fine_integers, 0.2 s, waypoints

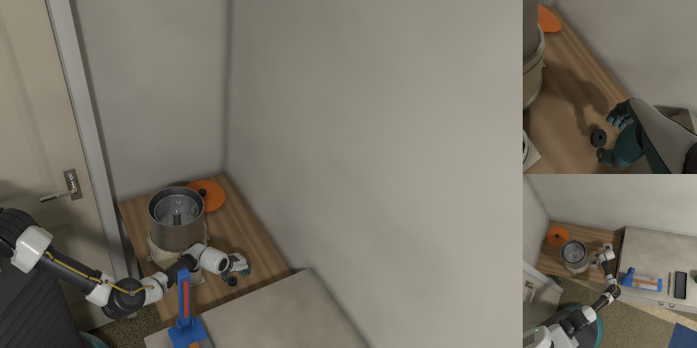R 397 -653 57, 0 -1 -100, 90 -44 0, 48, tips 15 15 124, 21 79 126, 4 78 125, -12 79 122, -28 81 109. Base. Camera -490 -912 1390, 73 16 -67, 28 -96 8
39696,-65338,5710,26627,16586,-77,4833,1505,1515,12428,2117,7876,12574,383,7821,12489,-1221,7883,12168,-2806,8082,10894,0,0,0

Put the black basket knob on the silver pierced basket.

39766,-65260,5702,26626,16588,-78,4878,1506,1524,12429,2107,7931,12561,380,7825,12485,-1218,7899,12171,-2798,8087,10891,19,10,1
